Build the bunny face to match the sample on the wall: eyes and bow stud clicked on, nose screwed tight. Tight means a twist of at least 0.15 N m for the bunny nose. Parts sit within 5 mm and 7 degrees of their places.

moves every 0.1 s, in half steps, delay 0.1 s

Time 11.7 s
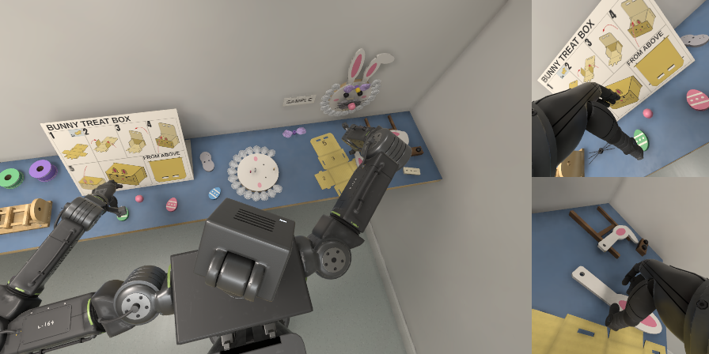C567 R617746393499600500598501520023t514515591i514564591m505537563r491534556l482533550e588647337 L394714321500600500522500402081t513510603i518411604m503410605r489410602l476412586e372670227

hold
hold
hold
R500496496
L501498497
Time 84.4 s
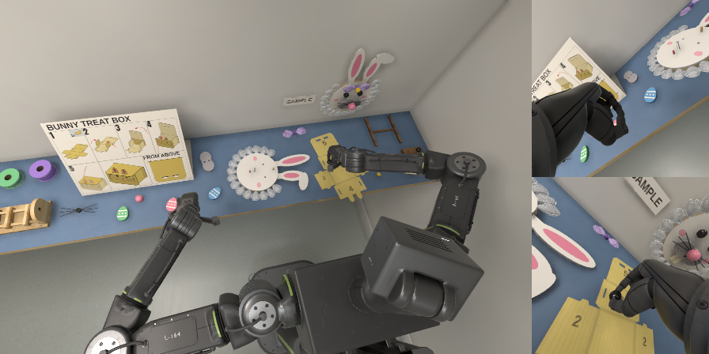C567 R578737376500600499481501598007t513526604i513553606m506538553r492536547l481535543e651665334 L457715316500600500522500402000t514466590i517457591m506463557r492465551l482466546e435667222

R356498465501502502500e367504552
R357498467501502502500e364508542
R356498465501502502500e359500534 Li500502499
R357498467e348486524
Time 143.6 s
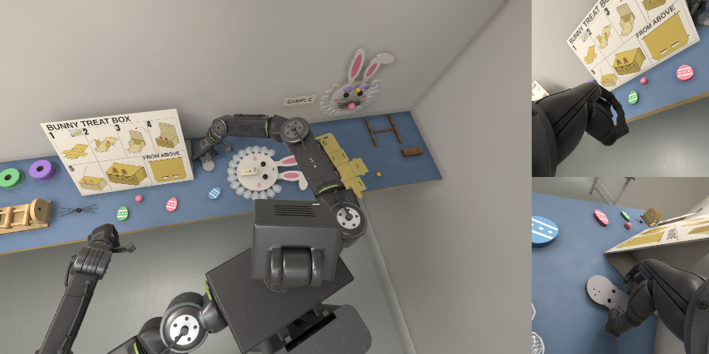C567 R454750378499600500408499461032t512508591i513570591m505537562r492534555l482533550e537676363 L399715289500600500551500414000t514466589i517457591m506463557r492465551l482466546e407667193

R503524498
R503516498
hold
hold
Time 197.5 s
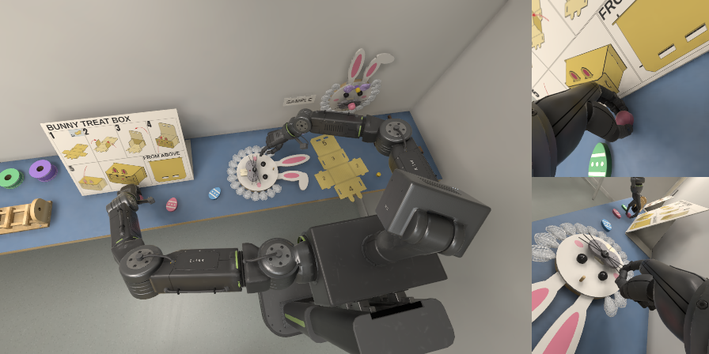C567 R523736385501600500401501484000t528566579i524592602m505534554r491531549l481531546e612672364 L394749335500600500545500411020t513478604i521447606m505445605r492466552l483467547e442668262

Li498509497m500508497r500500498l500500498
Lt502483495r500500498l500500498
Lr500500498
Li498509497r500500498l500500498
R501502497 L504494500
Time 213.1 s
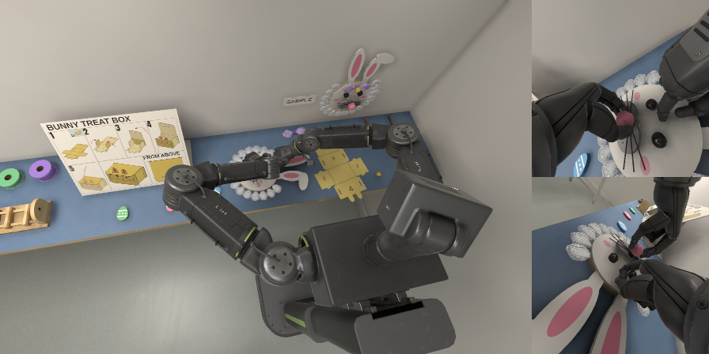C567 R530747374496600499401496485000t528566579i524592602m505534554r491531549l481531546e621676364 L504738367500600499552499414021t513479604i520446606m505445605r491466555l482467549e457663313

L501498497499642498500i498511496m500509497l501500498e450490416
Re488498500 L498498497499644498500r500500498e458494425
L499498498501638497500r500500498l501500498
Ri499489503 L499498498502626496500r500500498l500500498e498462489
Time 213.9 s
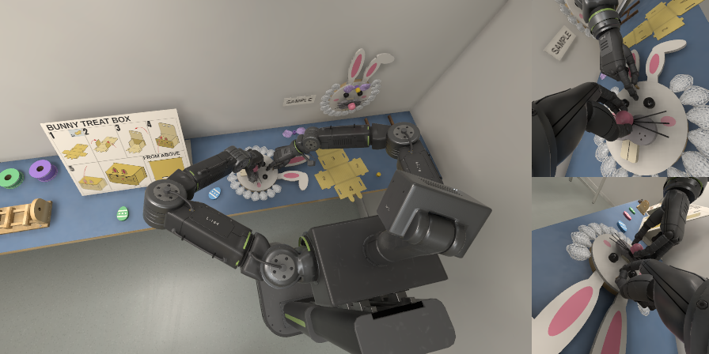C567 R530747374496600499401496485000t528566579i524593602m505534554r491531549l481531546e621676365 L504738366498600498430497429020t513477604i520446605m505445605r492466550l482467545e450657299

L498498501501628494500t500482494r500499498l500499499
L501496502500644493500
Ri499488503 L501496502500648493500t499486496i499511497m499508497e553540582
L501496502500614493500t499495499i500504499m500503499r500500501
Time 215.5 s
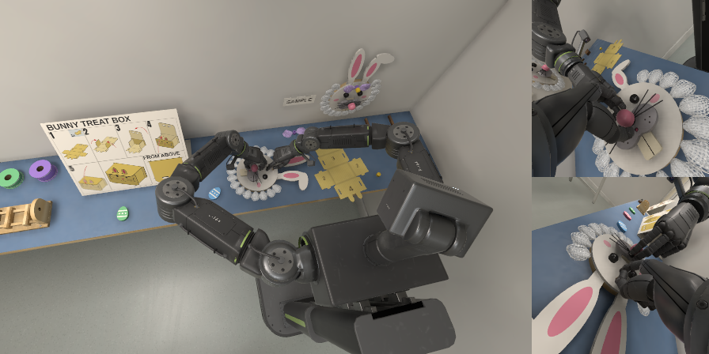C567 R530747374496600499401496485000t528566579i524592602m505534554r491531549l481531546e621676364 L504738367497600499404497474032t513483604i520438606m505438605r492467554l482467549e451665303

L505496497502374496500r500500502l500500501
L510494496502388496500l500500501e483486468
Re488500500 L510496496502388496500e486524471
Ri499488503 L506496499503380498500
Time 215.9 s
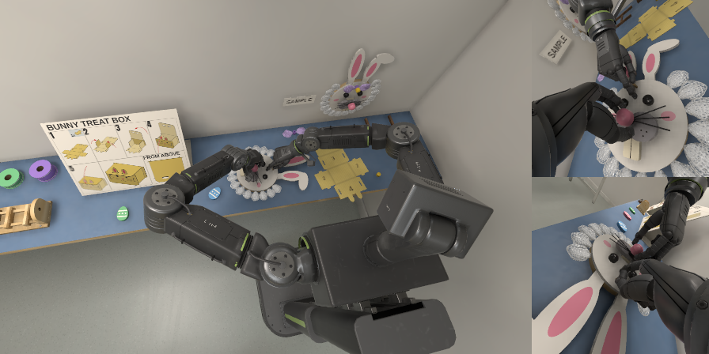C567 R530747374496600499401496485000t528566579i524592602m505534554r491531549l481531546e621676364 L504738366498600497433497426032t513483604i520438606m505438605r492467555l482467550e449661298

L502496503506366499500
L500494507508354502500
L500492507508354502500e533544557
L501494506507362503500e545520580
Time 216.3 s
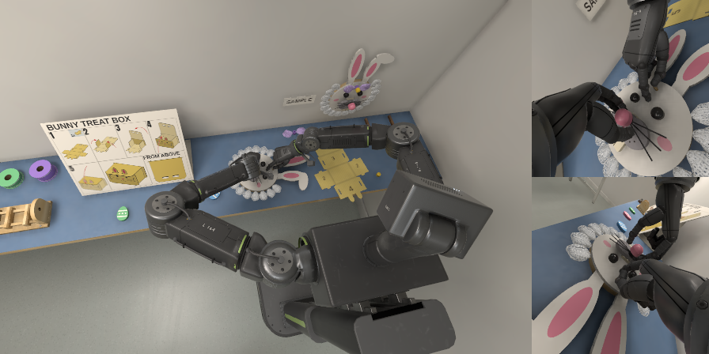C567 R530747374496600499401496485000t528566579i524592602m505534554r491531549l481531546e621676364 L504738366500600497507497400032t513483604i520438606m505438605r492467555l482467550e450670299

L504496502506378501500e561472601
L501498502504412502500e556450590
L498496501502448503500
L496496500500476504500
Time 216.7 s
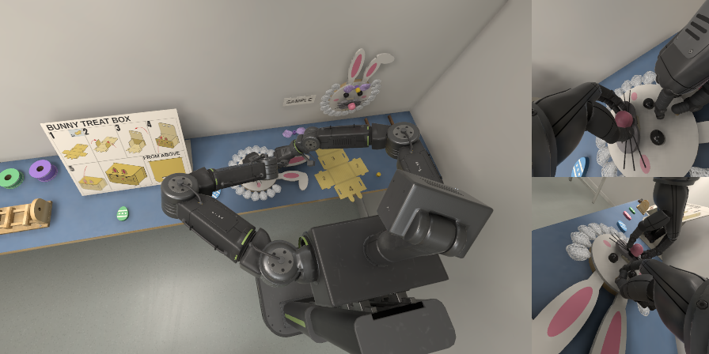C567 R530747374496600499401496485000t528566579i524593602m505534554r491531549l481531546e621676364 L505738367501600500557499418032t513483604i520438606m505438605r492467555l482467550e456666311

hold
L499500498
hold
Ri498487503 Lt500498500i500504499m500502500
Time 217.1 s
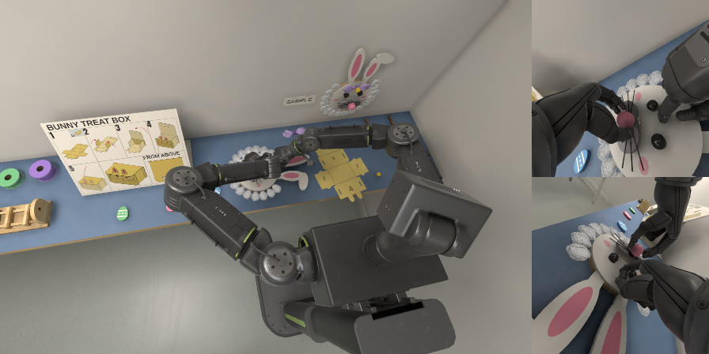C567 R530747374496600499401496485000t528566579i524593602m505534554r491531549l481531546e621676364 L504737367500600500560500420032t513483604i520438606m505438605r492467555l482467550e457664313

Lt500495500i500507499m500505500e502494503
L501502497m500505500
Ri498487504 Lt500496500i500504500m500505500e507490507
Lt500501500i500499500m500505500
Ri498486504 Lm500505500
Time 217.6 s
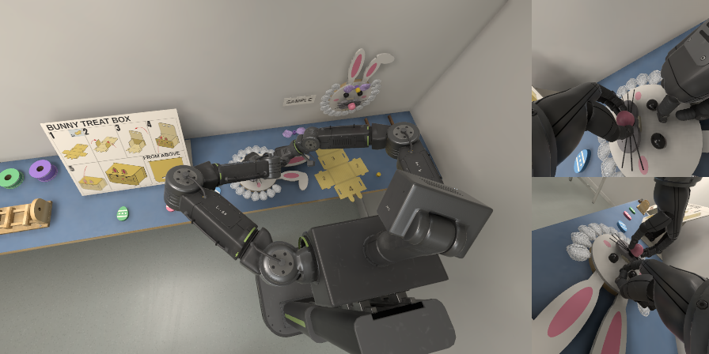C567 R530747374497600499401496485000t528566579i524592602m505534554r491531549l481531546e621676364 L504738367500600499560500420024t513479605i520444605m505443605r492467555l482467550e458663313

Ri498487504 L502500499500504500500t500494499i500503500m500503499
L502500499500540500500t501487497i500506499m500505497r500500498l500500498
L502500499500586500500t500490498i500505499m500503498e461484444
L501500497500624500500t500491498m500505498r500500497l501500498
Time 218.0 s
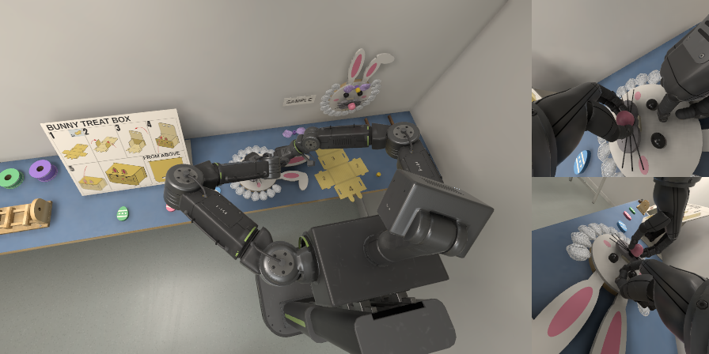C567 R530747374496600499401496485000t528566579i524592602m505534554r491531549l481531546e621676364 L504738367500600499556500417022t513478604i520444605m505444605r492467555l482467549e458663313

L501500497499642498500t500490498i499504499m500506498l501499498e445488412
Re488500500 L501500497499644498500t501488497i499505499m500507498r500500498e458492425
Ri499487503 L501500497501638497500t501486496i499507498m499508497r500500498l500500498
L501498497502626496500t501485496i499508498m499509497r500500498l500500498e499458491
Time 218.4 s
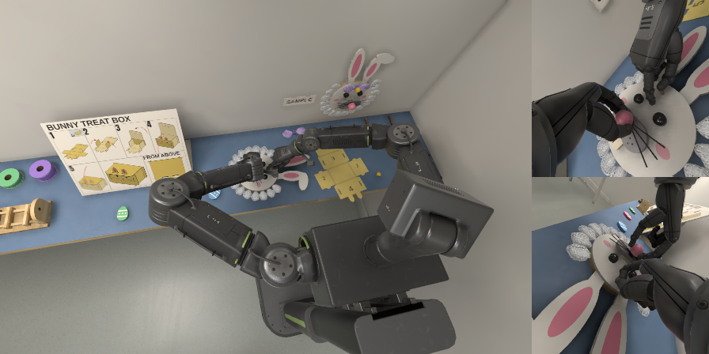C567 R530747374497600499401496485000t528566579i524592602m505534554r491531549l481531546e621676364 L505738366499600497492497400020t513477604i520444605m506444605r492467552l483466547e450660301

L498498501504610495500t501484495i499509497m500511496r500500498e507462507
L499496506504596495500r500500498l500500498e505498508
L499496506505588497500t503485495r500500498e496544500
L500498504501602497500t502485495r500499498l500499499
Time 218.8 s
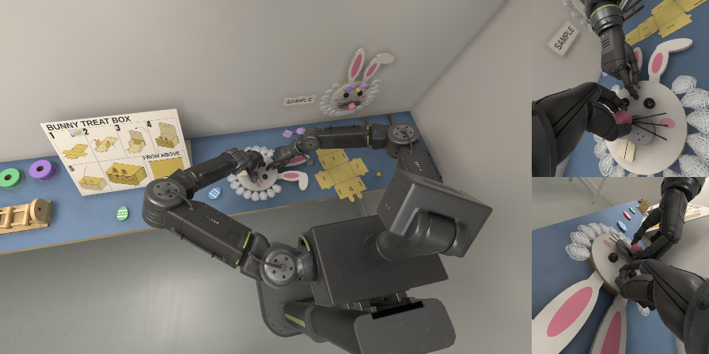C567 R530747374496600499401496485000t528566579i524593602m505534554r491531549l481531546e621676365 L504738366498600498430497429019t513476604i520445605m506444605r492467550l482467544e450657300

L499498503500622496500
L503498501499642494500
L503496501499648494500t498487496i498508498m499508497l500499499e550542577
Ri498486504 L504496500499618494500t499494499i499504499m500504499l500500499
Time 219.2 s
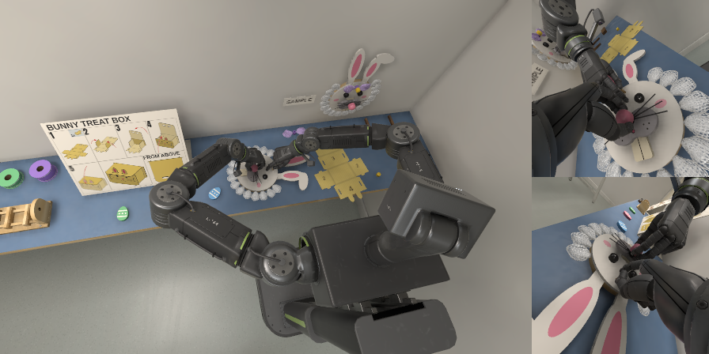C567 R530747374497600499401497485000t528566579i524593602m505534554r491531549l481531546e621676364 L504738367497600499403497475019t516476604i521444605m506444605r492466548l482466544e451665303

L504496500499574494500t500501500i500499500m501500500l500501500
Lt500501500m501499500l500501501
Lt500501500i500498500m500498500
L502498499t499501500i500497500m500497500
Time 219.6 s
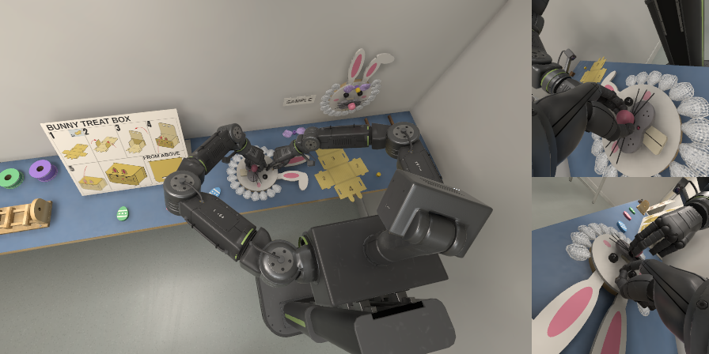C567 R530747374496600499401496485000t528566579i524592602m505534554r491531549l481531546e621676364 L504738367500600500403500525023t516479604i521443605m506443605r492466548l482466543e457668311

Lt500503500i500496500m500496500
hold
L500498500501498502500t500502499
L500500500501462502500t499501500r500500502l500500501e484490477
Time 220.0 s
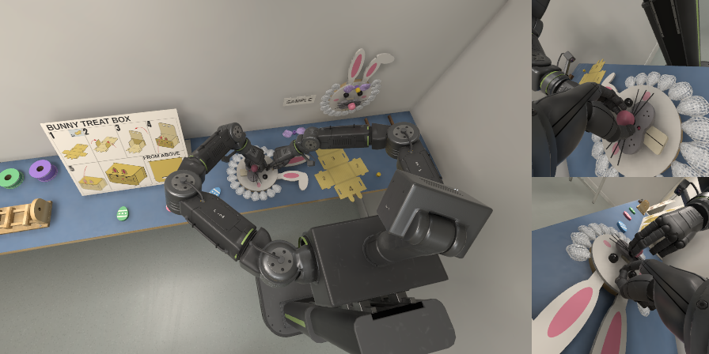C567 R530747374496600499401496485000t528566579i524592602m505534554r491531549l481531546e621676364 L504738367500600499404500527030t516481604i521439605m506439605r492466548l482466544e457668312

L500500500501418502500t498501500r500500503l500501503
L499500498501378502500t497501500e453470432
L499500498501358502500t498501500m499499500r500500505l500500501
L501498497502362499500i499499500l501501502
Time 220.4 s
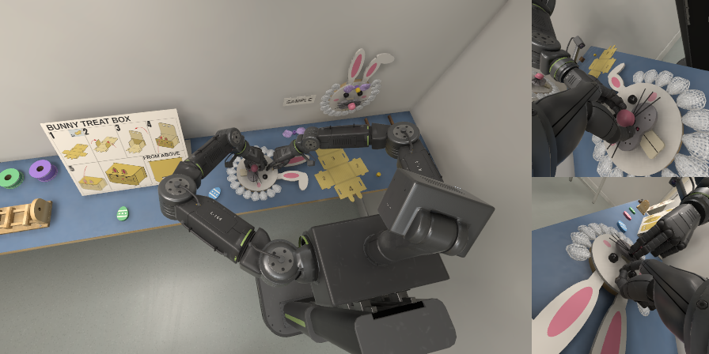C567 R530747374496600499401496485000t528566579i524592602m505534554r491531549l481531546e621676364 L504738367498600499400498495031t514482604i521439605m506439605r492466551l482467546e453666306

L505496497502376496500l501501502e481454462
L508496495504390495500t499500500r499500502e483484468
Re486494500 L510496496504392495500l500500501e483528466
L508496497505382497500l500500501e489562471
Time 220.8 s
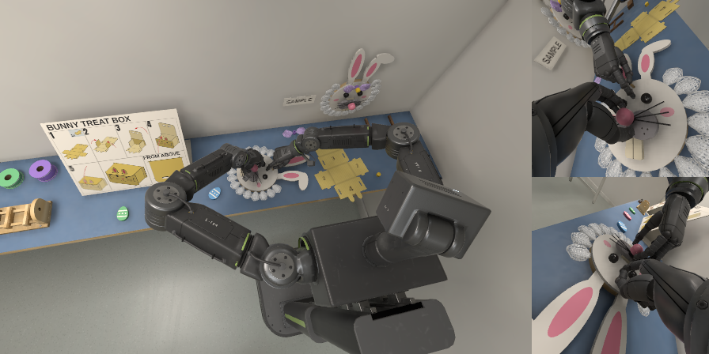C567 R530747374496600499401496485000t528566579i524592602m505534554r491531549l481531546e621676364 L504738366497600498432496427032t513483604i520438605m505438605r492466555l482468548e449661297

L502496503506368499500e497560492
L500494507507356500500
Ri499487504 L498492508508354502500m500501500l500499501e529536555
L501494506508362502500e544520579
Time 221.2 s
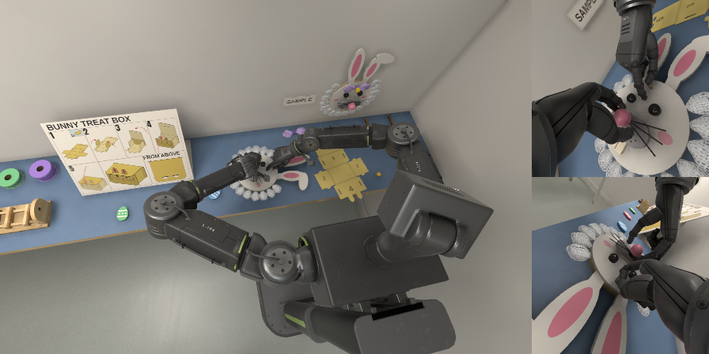C567 R530747374496600499401496485000t528566579i524592602m505534554r491531549l481531546e621676364 L504738366499600497483496401033t512483604i520438605m505438605r491466555l482468549e448668296

L504496502506372501500e561480601
L501498502504404502500e558454593
L498496501502440503500
hold
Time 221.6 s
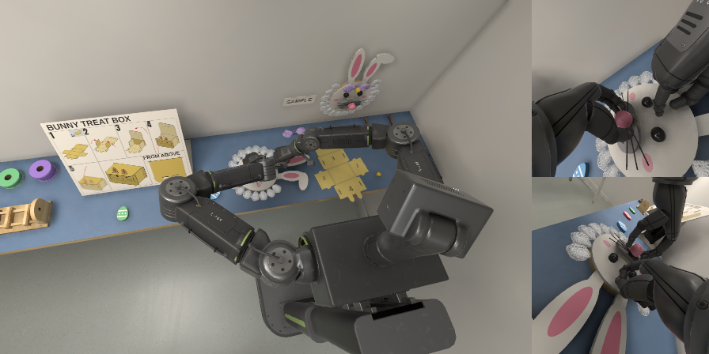C567 R530747374496600499401496485000t528566579i524592602m505534554r491531549l481531546e621676364 L505738367502600499550499413032t512483604i520438605m505438605r491466555l482467550e455667309

Ri498487504
hold
Ri498488503
Lm500501500
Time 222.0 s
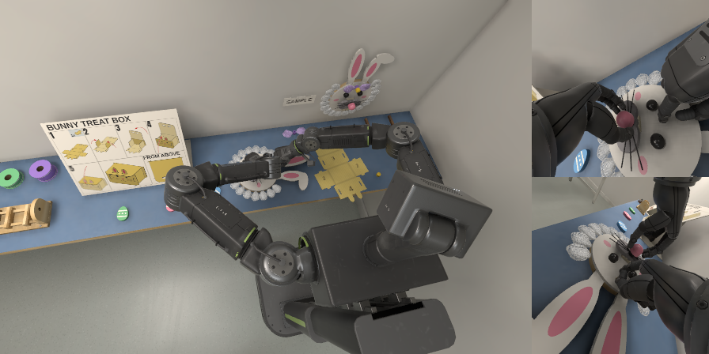C567 R530747374496600499401496485000t528566579i524592602m505534554r491531549l481531546e621676365 L504737367500600500560500420032t512483604i520438605m505438605r491466555l482467550e458664313

Lt500496500i500504500m500505500e503492505
Ri499487503 L500502500
Lt500496500i500504500m500505500
Lt500497500i500504500m500505500
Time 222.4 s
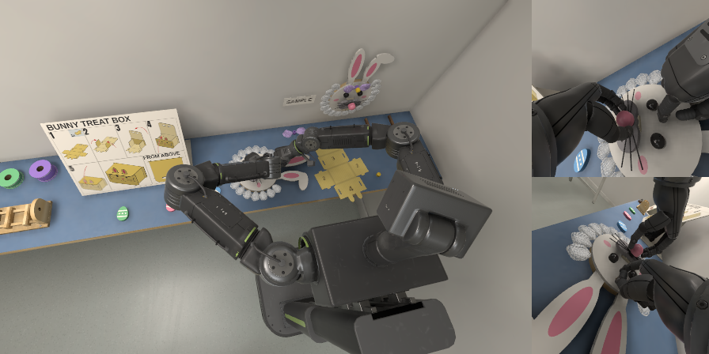C567 R530747374496600499401496485000t528566579i524593602m505534554r491531549l481531546e621676365 L504738367500600500560500420026t513480604i520442605m505442605r491466555l482467550e458663313

Lt500501500i500504500m500505500
Li500504500m501500500
L500500500500532500500i500502500m500499499e487488482
L502500499498576501500t501493499m500504499
L501500497498618501500t501486497i499505498m499508497r500500498l500500498
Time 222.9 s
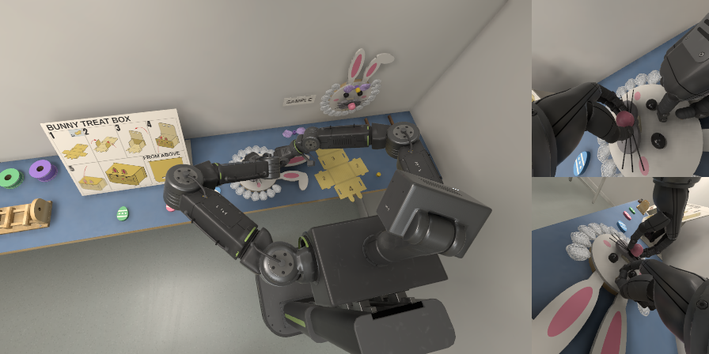C567 R530747374496600499401496485000t528566579i525593602m505534554r491531549l481531546e621676365 L504738367500600499554500416024t513481604i520445605m505444605r491466555l482467550e458663313

L500500496500642500500t501480495i499508498m500510497l501500498e444490410
Ri498486504 L500500496499646498500i499509497m500510496r500500497e454496418
L500500496501642497500l501499498
L501500497501630494500r500500498l501500498
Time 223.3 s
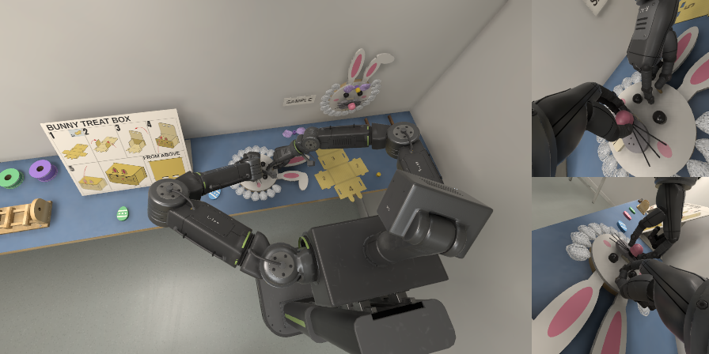C567 R530747374496600499401496485000t528566579i524592602m505534554r491531549l481531546e621676365 L505738366498600497476496403020t513477604i520445605m505444605r491466553l482467548e450660300

L498498501504614495500t500484495m499512495r500500498e507452507
L496496505504596495500r500500498l500500498e507484512
L497496507505586497500e498530501
Re490502499 L498498504502596499500r500500498l500500498e498568504
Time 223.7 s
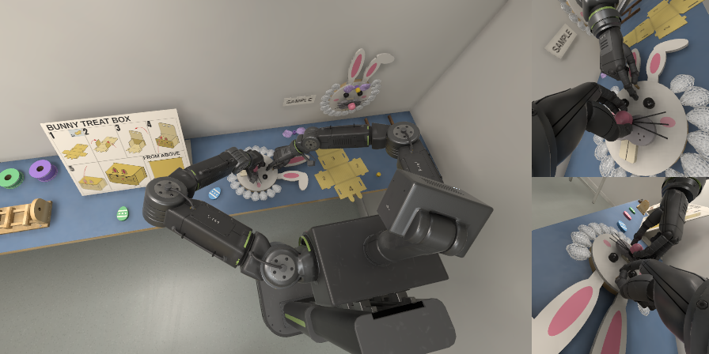C567 R530747374496600499401496485000t528566579i524593602m505534554r491531549l481531546e621676364 L505738366498600498431497427019t514477604i520446605m505444605r491466551l482467546e450655300

L498498504501618497500
L498498501499638494500t498484495r500499498l500499498
Ri499485504 L501498502497650492500t497485495m500510496r500500498l500500499e548546574
L501496502497626492500t498493498i499504499m500505498r500500499
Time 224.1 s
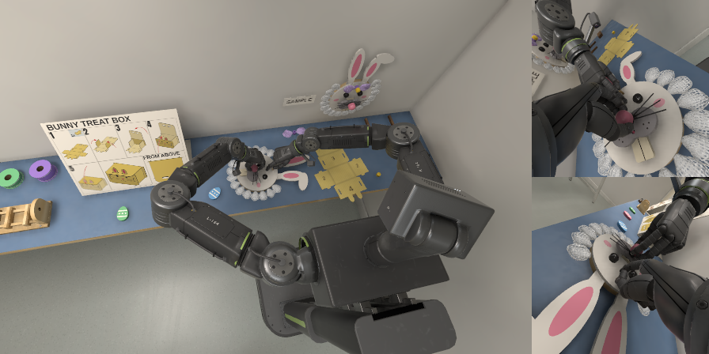C567 R530747374497600499401497485000t528566579i524593602m505534554r491531549l481531546e621676364 L504738366497600499401497490019t515477604i520445605m504445605r492466549l482466544e453666305

L501496502499584494500t500501500i500501500m500501500r500501501l500501501
Li500499500m500499500
Lt500502500i500498500m500498500r500500501
Ri498485504 Lt499502500i500498500m500498500
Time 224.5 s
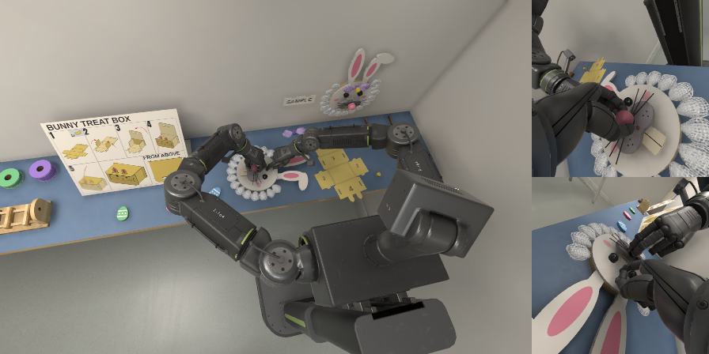C567 R530747374496600499401496485000t528566579i524592602m505534554r491531549l481531546e621676364 L504738366499600500403500525023t516479604i520444605m504444605r492467549l482467544e457668311

L503498501t499503500i500497500m500497500
Lt499503500i500497500m500497500
Lm500497500r500500501l501500501
L502500499500470500500t498501500i500498500r500500503l500500503e487490482
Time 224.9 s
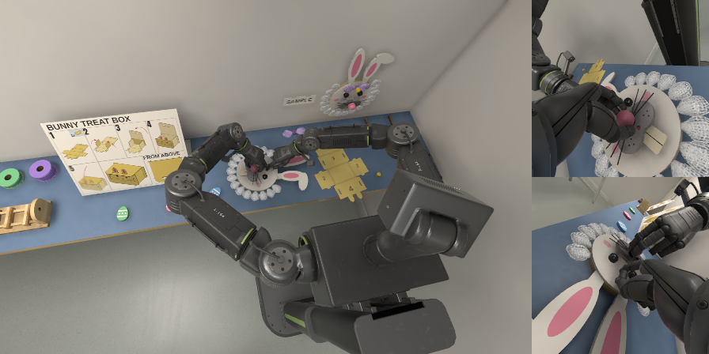C567 R530747374496600499401496485000t528566579i524592602m505534554r491531549l481531546e621676364 L504738367499600499404500527030t515482604i520440605m504440605r492467550l482467545e457668312

L502500499501426502500t498501500m501499500
L499500498501384502500m501499500l500501502e453474432
L499500498501360502500r500500502l500500501
Re493502500 L501498497502360499500t499500500l501500501e468444445
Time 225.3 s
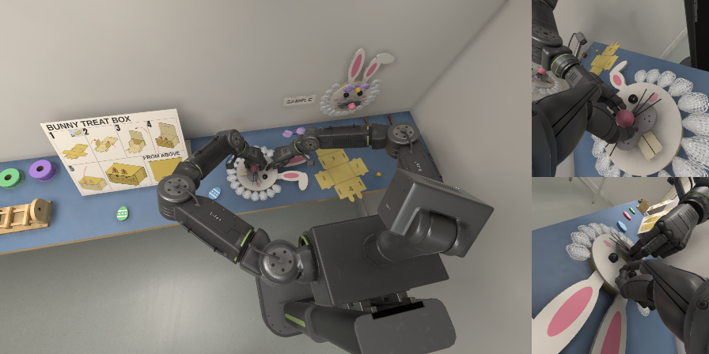C567 R530747374496600499401496485000t528566579i524592602m505534554r491531549l481531546e621676364 L504738367497600499401497489031t513483604i520439605m505439605r492467552l482468547e454666307

L503496498503374498500r500500502l501500501e482444464
L507494496504390495500l501500501e488470472
Re490502499 L510496496504396495500l500500501e484518467
Re490498499 L508496497502388496500r500500501l500500501e485552469
